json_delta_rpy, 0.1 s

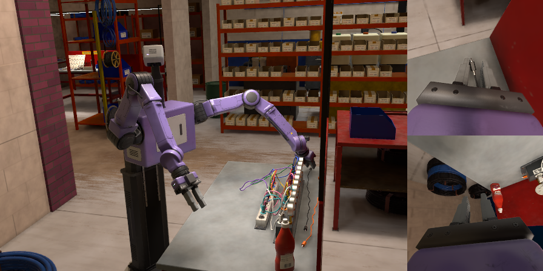R 574 -291 187, 68 -6 -73, 9 100 0, 27. L 508 666 33, 2 64 -77, 100 -3 0, 27. Base. Camera 1528 -1254 859, -66 70 -29, 73 68 -5

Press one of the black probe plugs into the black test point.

{"left": {"position": {"x": 0.1, "y": 0.3, "z": 0.0}}}
